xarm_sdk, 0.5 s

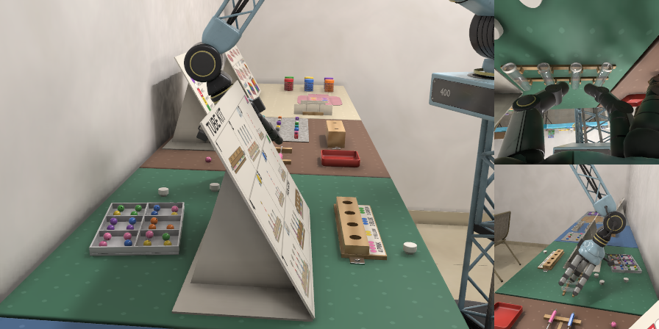R 604 -105 49, -49 15 -86, -41 -91 8, 28, tips 0 -27 176, 30 125 157, 0 24 178, -30 125 157. Base. Camera 1054 1055 402, -31 -91 -27, -95 32 1
arm.set_servo_cartesian([604.5, -104.8, 49.4, 174.6, 30.6, -26.9])
arm.set_gripper_position(154)
arm.move_thumb(0.0, -26.6, 176.2)
arm.move_index(30.3, 124.7, 156.9)
arm.move_middle(0.0, 24.3, 178.1)
arm.move_ring(-30.3, 124.7, 156.9)
base.move(0.0, 0.0, 0.0)

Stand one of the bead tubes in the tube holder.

arm.set_servo_cartesian([605.4, -103.5, 27.2, 174.6, 30.6, -26.9])
arm.set_gripper_position(68)
arm.move_thumb(0.0, -17.4, 176.2)
arm.move_index(30.3, 124.8, 156.8)
arm.move_middle(0.0, 16.7, 178.1)
arm.move_ring(-30.3, 124.8, 156.8)
base.move(0.2, 0.0, 0.0)
